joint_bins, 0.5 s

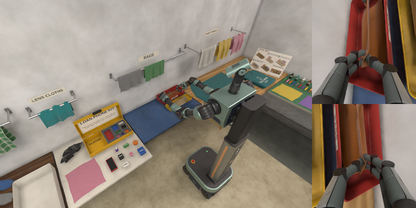R joints 42 -4 52 26 -60 -15, 754 -99 857, 54 44 -72, 79 2 61, 0, tips 0 -6 146, 12 5 147, -12 5 148. L joints 41 -2 51 38 -59 -20, 747 94 855, 53 -55 -65, -79 -3 -61, 0, tips 0 9 146, 12 -4 148, -12 -2 147. Torso joints 700. Base. Camera -389 951 2072, 61 -39 -69, -56 -83 -3

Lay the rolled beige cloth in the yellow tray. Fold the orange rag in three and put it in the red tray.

127 129 131 131 125 125 66 128 101 132 128 151 131 128 154 131 126 128 134 127 126 130 66 128 152 132 128 102 131 128 102 131 128 128 128 128
